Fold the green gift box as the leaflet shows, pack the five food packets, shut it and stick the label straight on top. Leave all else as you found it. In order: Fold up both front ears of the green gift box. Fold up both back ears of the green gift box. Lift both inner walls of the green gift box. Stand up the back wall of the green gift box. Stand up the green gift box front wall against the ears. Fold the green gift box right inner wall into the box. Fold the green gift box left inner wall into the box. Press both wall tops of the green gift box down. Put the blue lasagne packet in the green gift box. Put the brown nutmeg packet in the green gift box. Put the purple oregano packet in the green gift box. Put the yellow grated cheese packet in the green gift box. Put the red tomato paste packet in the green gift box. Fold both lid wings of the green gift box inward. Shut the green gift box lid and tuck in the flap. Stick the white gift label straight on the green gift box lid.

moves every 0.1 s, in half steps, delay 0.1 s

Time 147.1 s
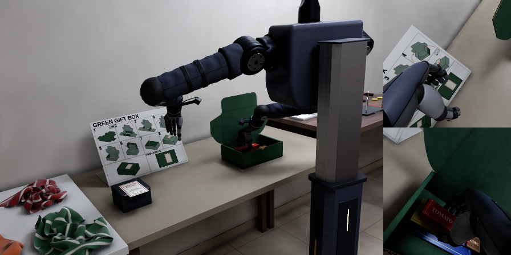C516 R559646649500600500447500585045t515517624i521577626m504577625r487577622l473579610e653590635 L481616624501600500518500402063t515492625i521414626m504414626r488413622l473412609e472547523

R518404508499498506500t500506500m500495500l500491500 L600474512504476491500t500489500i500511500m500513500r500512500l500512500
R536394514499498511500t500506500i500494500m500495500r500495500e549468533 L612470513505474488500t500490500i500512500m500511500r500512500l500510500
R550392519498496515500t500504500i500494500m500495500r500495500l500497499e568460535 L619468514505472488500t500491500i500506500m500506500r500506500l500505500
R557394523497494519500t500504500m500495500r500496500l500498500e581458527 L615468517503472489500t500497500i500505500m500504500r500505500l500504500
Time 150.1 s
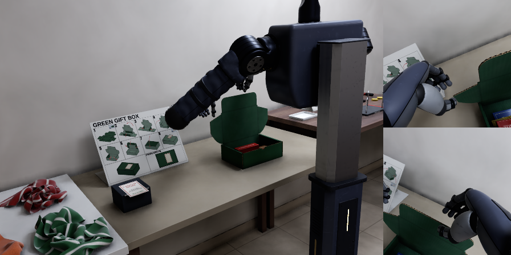C516 R560579675464593494441483579026t515527624i521568625m504567625r488568622l473570609e670558657 L518600648520597517565500424026t515474625i521433625m505432626r488432622l473430609e486577553

R500558502
R500534500
R500510500
hold
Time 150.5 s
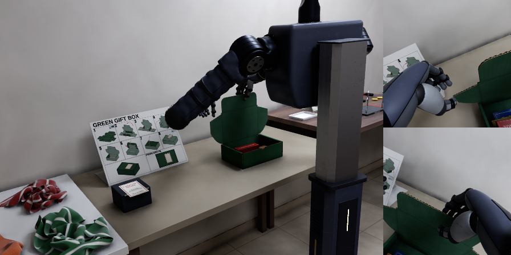C516 R559588675464593494442483579026t515527624i521568625m504567625r488568622l473570609e671564654 L518600648520597517565500424026t515474625i521433625m505432626r488432622l473430609e486577553

Rt500504500i500497500m500496500r500495500l500496500
R500500500i500496500l500495500
Rt500504500m500495500r500494500l500495500
Rt500504500i500496500m500495500r500494500l500495500
Ri500496500m500495500r500494500l500495500
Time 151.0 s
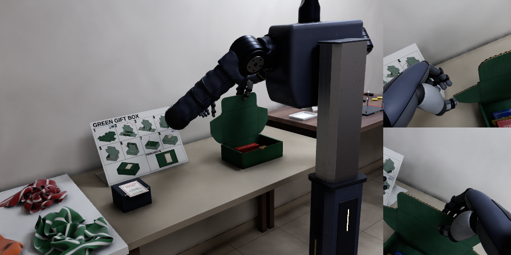C516 R559588675464593494442483579018t515530624i521564625m504563625r487563622l473565609e671564654 L518600648520597517565500424026t515474625i521433625m505432626r488432622l473430609e486577553

Rt500504500i500496500m500495500r500494500l500494500
Rt500504500i500496500m500495500r500494500l500494500
Rt499504500i500496500m500495500r500494500l500494500
Rt499504500i500496500m500495500l500495500
